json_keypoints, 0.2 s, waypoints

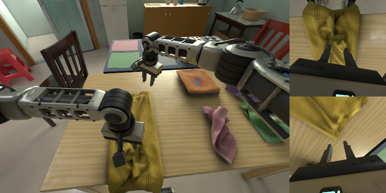R 595 -74 854, 12 3 -99, 67 74 10, 36. L 287 33 830, 0 -1 -100, 26 96 -1, 40. Base. Head -6 46. Camera 120 -8 1233, 69 -7 -72, -10 -99 0
{"right": {"points": [581.3, -77.7, 972.8, 576.7, -94.7, 850.8, 614.0, -53.3, 856.5]}, "left": {"points": [286.4, 34.3, 950.3, 294.5, 61.9, 830.0, 278.6, 4.0, 830.6]}, "base": [0.0, 0.0, 0.000], "head": [-0.101, 0.798]}

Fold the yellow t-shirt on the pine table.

{"right": {"points": [578.9, -80.0, 972.0, 567.9, -91.3, 849.8, 611.0, -55.8, 855.5]}, "left": {"points": [310.3, 42.3, 953.0, 323.1, 67.5, 832.6, 299.5, 12.3, 833.5]}, "base": [0.1, 0.0, 0.000]}
